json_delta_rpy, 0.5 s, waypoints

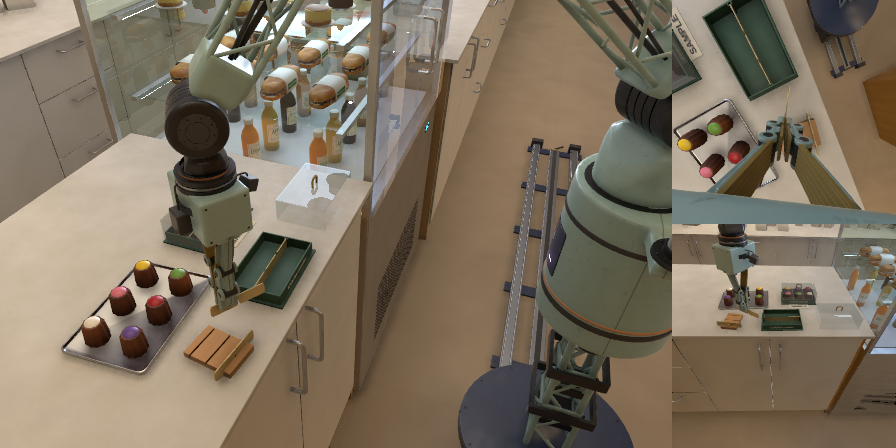R 692 464 83, 0 1 -100, -84 54 1, 0. Base. Camera 282 1014 748, 27 -74 -61, -94 -35 1

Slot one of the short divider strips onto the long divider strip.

{"arm": {"position": {"x": 12.2, "y": -113.7, "z": 3.3}, "rotation": {"roll": -0.6, "pitch": -0.2, "yaw": -33.8}}, "base": {"forward": 0.0, "left": -0.1, "turn_left": 0.0}}
